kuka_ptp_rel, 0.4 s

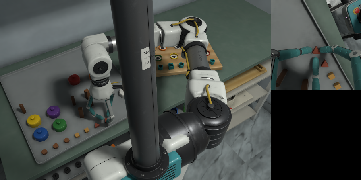R joints 99 37 -86 120 -89 93 139, 408 -56 29, 0 0 -100, -56 83 0, 20, tips 0 -17 200, 14 8 200, -14 8 200. Torso joints 218. Base. Camera -164 134 836, 59 -33 -74, -49 -87 0

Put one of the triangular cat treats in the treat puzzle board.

PTP_REL {A1 -0.50, A2 -0.04, A3 -0.25, A4 0.10, A5 -0.63, A6 -0.28, A7 0.12}
GRIP(0.0)
SET_thumb({thumb_x 0.0, thumb_y 9.5, thumb_z 0.0})
SET_index({index_x -7.3, index_y -4.5, index_z 0.0})
SET_middle({middle_x 6.6, middle_y -3.9, middle_z -0.1})
